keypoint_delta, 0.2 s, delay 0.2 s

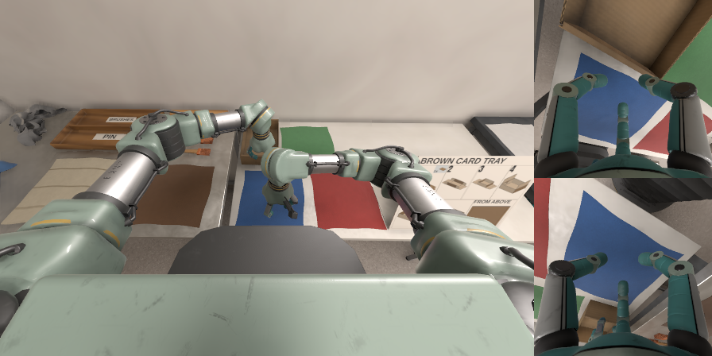R 33 580 260, 0 100 0, -100 0 8, 51, tips 0 -34 146, 29 17 146, -29 17 146. L -14 590 489, 4 99 13, 52 -13 84, 52, tips 0 34 146, 29 -17 147, -29 -17 147. Base. Head 0 57. Camera 1494, 0 84 54, 100 0 0

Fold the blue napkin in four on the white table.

R494510497504500499495500500t500500500i500500500m500500500 L512491493521505478479499501t500500500i500500500m500500500 B500500500
